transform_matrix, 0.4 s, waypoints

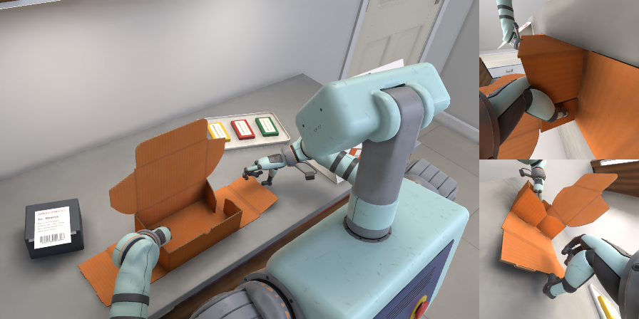R 489 -254 826, 21 36 -91, 43 80 42, 30, tips 14 11 90, 13 70 91, 5 37 62. L 488 102 830, 72 0 -69, 1 100 1, 0, tips 9 -28 104, 17 -37 103, 3 -38 103. Base. Camera -118 450 1669, 54 -56 -63, -66 -75 10
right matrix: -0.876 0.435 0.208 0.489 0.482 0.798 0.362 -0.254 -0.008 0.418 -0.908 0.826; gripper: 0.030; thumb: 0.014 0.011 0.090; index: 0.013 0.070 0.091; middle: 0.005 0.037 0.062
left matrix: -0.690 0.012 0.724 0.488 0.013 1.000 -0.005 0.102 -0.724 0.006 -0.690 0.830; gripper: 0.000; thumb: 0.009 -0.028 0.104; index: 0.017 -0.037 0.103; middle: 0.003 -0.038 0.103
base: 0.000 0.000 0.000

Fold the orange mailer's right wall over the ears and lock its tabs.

right matrix: -0.871 0.413 0.265 0.490 0.491 0.733 0.471 -0.241 0.000 0.541 -0.841 0.845; gripper: 0.026; thumb: 0.017 0.013 0.088; middle: 0.006 0.037 0.063
left matrix: -0.696 0.019 0.718 0.489 0.013 1.000 -0.014 0.098 -0.718 0.000 -0.696 0.822; gripper: 0.001; thumb: 0.018 -0.065 0.085; index: 0.015 -0.020 0.093; middle: 0.005 -0.030 0.098
